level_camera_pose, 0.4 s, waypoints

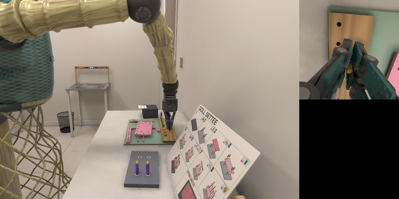R 113 405 1018, 1 100 0, -98 1 19, 4. Base. Camera 493, 0 25 97, 100 0 0
R528601504501600500402501519004 B500500500

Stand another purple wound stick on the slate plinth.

R510600469501600500400501509001
